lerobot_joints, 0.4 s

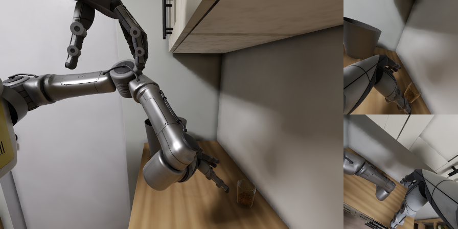R joints 120 60 -66 106 -85 97 -107, 483 -74 464, 0 0 -100, 100 0 0, 104, tips 9 -10 133, 25 112 135, 7 113 135, -11 113 131. L joints 101 19 -108 74 -129 92 10, 766 58 127, 84 0 -54, -3 -100 -5, 104, tips 9 10 133, 25 -112 135, 6 -113 135, -11 -113 131. Torso joints 770. Camera 578 -418 451, 7 96 -25, 100 -7 0
{"right_j1.pos": 119.5, "right_j2.pos": 60.1, "right_j3.pos": -65.8, "right_j4.pos": 105.5, "right_j5.pos": -85.0, "right_j6.pos": 97.2, "right_j7.pos": -107.1, "right_grip.pos": 100, "right_thumb_x.pos": 8.8, "right_thumb_y.pos": -9.9, "right_thumb_z.pos": 133.1, "right_index_x.pos": 24.9, "right_index_y.pos": 112.2, "right_index_z.pos": 134.9, "right_middle_x.pos": 6.5, "right_middle_y.pos": 112.7, "right_middle_z.pos": 135.4, "right_ring_x.pos": -11.4, "right_ring_y.pos": 113.1, "right_ring_z.pos": 131.4, "left_j1.pos": 100.6, "left_j2.pos": 18.8, "left_j3.pos": -107.6, "left_j4.pos": 73.6, "left_j5.pos": -128.9, "left_j6.pos": 92.2, "left_j7.pos": 10.3, "left_grip.pos": 100, "left_thumb_x.pos": 8.8, "left_thumb_y.pos": 10.0, "left_thumb_z.pos": 133.1, "left_index_x.pos": 24.9, "left_index_y.pos": -112.4, "left_index_z.pos": 134.8, "left_middle_x.pos": 6.5, "left_middle_y.pos": -112.6, "left_middle_z.pos": 135.3, "left_ring_x.pos": -11.3, "left_ring_y.pos": -113.3, "left_ring_z.pos": 131.3, "t1.pos": 769.7}

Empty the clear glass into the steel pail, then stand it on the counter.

{"right_j1.pos": 119.5, "right_j2.pos": 60.1, "right_j3.pos": -65.8, "right_j4.pos": 105.6, "right_j5.pos": -84.9, "right_j6.pos": 97.2, "right_j7.pos": -107.0, "right_grip.pos": 100, "right_thumb_x.pos": 8.8, "right_thumb_y.pos": -9.9, "right_thumb_z.pos": 133.1, "right_index_x.pos": 24.9, "right_index_y.pos": 112.2, "right_index_z.pos": 134.9, "right_middle_x.pos": 6.5, "right_middle_y.pos": 112.7, "right_middle_z.pos": 135.4, "right_ring_x.pos": -11.4, "right_ring_y.pos": 113.0, "right_ring_z.pos": 131.4, "left_j1.pos": 96.8, "left_j2.pos": 13.6, "left_j3.pos": -107.5, "left_j4.pos": 64.0, "left_j5.pos": -131.4, "left_j6.pos": 92.4, "left_j7.pos": 14.4, "left_grip.pos": 100, "left_thumb_x.pos": 8.8, "left_thumb_y.pos": 10.0, "left_thumb_z.pos": 133.1, "left_index_x.pos": 24.9, "left_index_y.pos": -112.4, "left_index_z.pos": 134.9, "left_middle_x.pos": 6.5, "left_middle_y.pos": -112.6, "left_middle_z.pos": 135.3, "left_ring_x.pos": -11.3, "left_ring_y.pos": -113.3, "left_ring_z.pos": 131.3, "t1.pos": 769.7}
